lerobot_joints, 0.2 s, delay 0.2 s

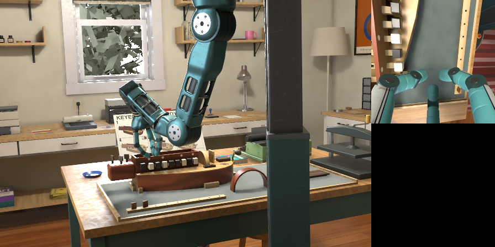R joints 30 16 110 -40 -109 -146, 358 -265 175, -25 7 -97, -4 100 8, 20, tips 0 -19 153, 16 9 152, -16 9 152. Torso joints 727. Base. Camera -16 1230 503, 16 -98 -14, -99 -16 -3
{"j1.pos": 29.8, "j2.pos": 16.2, "j3.pos": 109.9, "j4.pos": -39.8, "j5.pos": -108.7, "j6.pos": -146.3, "grip.pos": 14, "thumb_x.pos": 0.0, "thumb_y.pos": -18.6, "thumb_z.pos": 152.5, "index_x.pos": 16.2, "index_y.pos": 9.4, "index_z.pos": 152.3, "middle_x.pos": -15.5, "middle_y.pos": 9.0, "middle_z.pos": 152.3, "t1.pos": 727.2, "forward.pos": 0.0, "left.pos": 0.0, "turn_left.pos": 0.0}

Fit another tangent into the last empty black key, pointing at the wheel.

{"j1.pos": 16.7, "j2.pos": 4.2, "j3.pos": 115.5, "j4.pos": -39.2, "j5.pos": -107.6, "j6.pos": -130.4, "grip.pos": 14, "thumb_x.pos": 0.0, "thumb_y.pos": -18.6, "thumb_z.pos": 152.6, "index_x.pos": 16.4, "index_y.pos": 9.5, "index_z.pos": 152.2, "middle_x.pos": -15.7, "middle_y.pos": 8.9, "middle_z.pos": 152.4, "t1.pos": 727.2, "forward.pos": -0.1, "left.pos": 0.0, "turn_left.pos": 0.0}
